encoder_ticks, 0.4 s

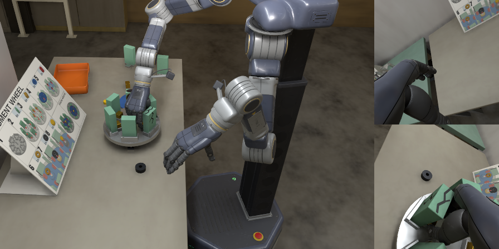R joints 33 60 -104 95 54 -46 15, 414 16 82, -9 -1 -100, 55 84 -6, 12, tips 15 28 124, 15 67 125, 7 43 74, -10 40 66, -21 39 60. L joints 75 32 -21 120 46 -116 -22, 341 420 274, 0 0 -100, -100 0 0, 96, tips 15 12 123, 21 -106 124, 4 -106 125, -13 -107 122, -28 -104 102. Torso joints 661. Base. Camera 527 1099 987, -19 -74 -64, -98 22 4
2426,2727,861,3129,2660,1520,2220,12,15,28,124,15,67,125,7,43,74,-10,40,66,-21,39,60,2901,2410,1814,3409,2571,734,1800,96,15,12,123,21,-106,124,4,-106,125,-13,-107,122,-28,-104,102,661,0,0,2048

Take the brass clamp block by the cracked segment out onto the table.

2426,2728,863,3131,2660,1518,2222,0,16,36,122,16,60,123,7,43,71,-10,40,63,-20,39,57,2902,2410,1814,3409,2571,734,1800,96,15,12,123,21,-106,124,4,-106,125,-13,-107,122,-28,-104,102,662,0,0,2048
